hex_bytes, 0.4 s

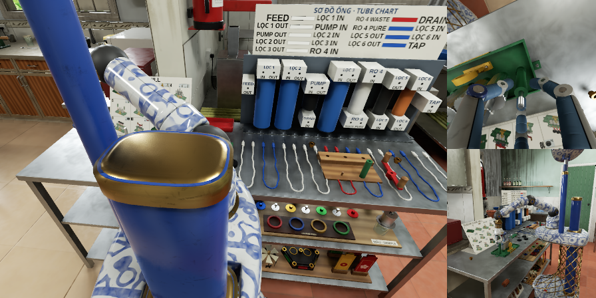R -502 549 807, -1 100 -1, -56 0 83, 32, tips 0 -24 147, 21 12 147, -21 12 147. Base. Camera 649, 0 59 80, 100 0 0

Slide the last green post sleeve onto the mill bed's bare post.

8097F7549800800800C69800800800800800800800800800800800800
